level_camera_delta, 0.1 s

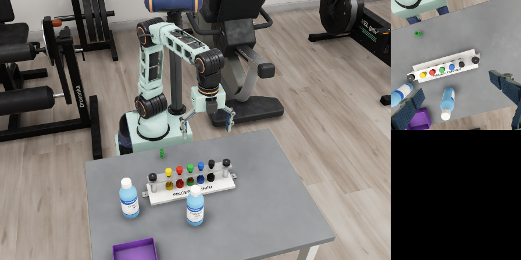R 46 879 958, 0 100 0, 97 0 26, 138. Base. Camera 2034, 1 67 74, 100 -1 0

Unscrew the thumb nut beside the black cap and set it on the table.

R507506502500514500473 B500500500
